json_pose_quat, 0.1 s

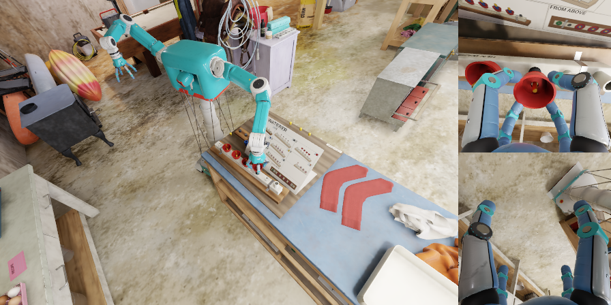R 310 -374 1236, 1 1 -100, 1 100 1, 126, tips 0 -73 123, 72 0 123, 0 72 123, -72 0 123. L 378 701 968, 2 -1 -100, -61 79 -2, 52, tips 0 33 122, 32 0 123, 0 -32 123, -33 0 122. Base. Camera 879 1008 1849, -45 -44 -78, -57 81 -14
{"right": {"position": [0.310, -0.374, 1.236], "rotation": [0.006, 0.007, 1.000, 0.006], "gripper": 0.126, "thumb": [0.000, -0.073, 0.123], "index": [0.072, 0.000, 0.123], "middle": [0.000, 0.072, 0.123], "ring": [-0.072, 0.000, 0.123]}, "left": {"position": [0.378, 0.701, 0.968], "rotation": [0.007, -0.321, 0.947, -0.006], "gripper": 0.052, "thumb": [0.000, 0.033, 0.122], "index": [0.032, 0.000, 0.123], "middle": [0.000, -0.032, 0.123], "ring": [-0.033, 0.000, 0.122]}, "base": [0.000, 0.000, 0.000]}

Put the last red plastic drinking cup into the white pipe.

{"left": {"position": [0.378, 0.701, 0.951], "rotation": [0.008, -0.321, 0.947, -0.006], "gripper": 0.037, "thumb": [0.000, 0.029, 0.121], "index": [0.025, 0.000, 0.121], "middle": [0.000, -0.025, 0.121], "ring": [-0.026, 0.000, 0.121]}}
